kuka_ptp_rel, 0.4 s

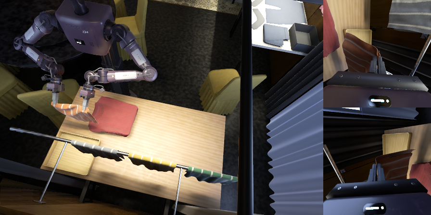R joints 29 53 -57 132 -6 -71 -13, 502 -115 1176, 82 7 -57, -57 0 -82, 3. L joints 38 48 -66 130 -9 -76 -7, 502 82 1178, 82 -7 -57, 57 0 82, 2. Torso joints 940. Base. Camera 929 626 2265, -45 -6 -89, -21 98 4

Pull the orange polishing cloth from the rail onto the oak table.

R: PTP_REL {A1 0.49, A2 -0.36, A3 -0.55, A4 -0.13, A5 0.22, A6 -0.41, A7 -0.16}
R: GRIP(4.2)
L: PTP_REL {A1 -0.39, A2 0.40, A3 0.43, A4 0.15, A5 -0.14, A6 0.38, A7 0.07}
L: GRIP(0.0)
SET_base({forward 0.1, left 11.5, turn_left 0.02})
